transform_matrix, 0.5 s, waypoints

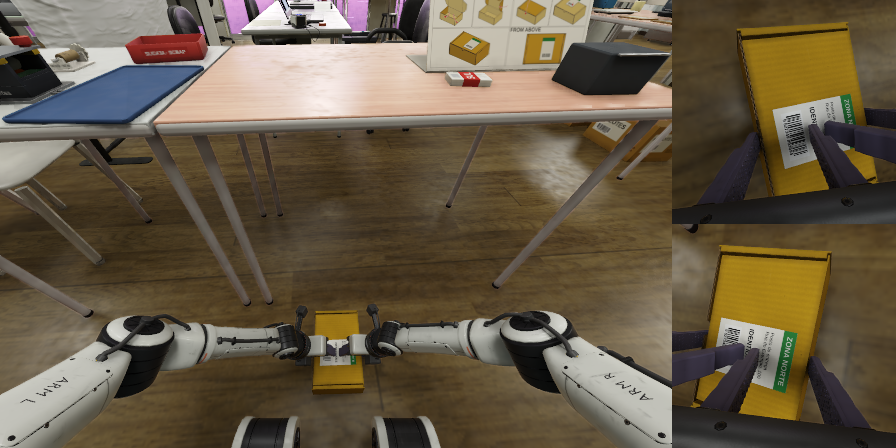R 395 -54 134, 15 31 -94, 7 -95 -30, 65. L 394 46 134, 17 -30 -94, -3 -95 30, 65. Base. Head 0 46. Camera 151 0 981, 69 0 -72, 0 -100 0
right matrix: 0.986 0.071 0.151 0.395 0.021 -0.950 0.312 -0.054 0.166 -0.305 -0.938 0.134; gripper: 0.065
left matrix: 0.984 -0.033 0.174 0.394 0.021 -0.954 -0.300 0.046 0.176 0.299 -0.938 0.134; gripper: 0.065
base: 0.000 0.000 0.000
head: 0.000 0.803

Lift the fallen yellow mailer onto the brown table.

right matrix: 0.985 0.080 0.152 0.393 0.021 -0.935 0.355 -0.034 0.170 -0.346 -0.923 0.140; gripper: 0.062
left matrix: 0.984 -0.045 0.174 0.392 0.018 -0.939 -0.344 0.026 0.179 0.341 -0.923 0.139; gripper: 0.062
base: -0.007 0.000 0.008
head: -0.001 0.803
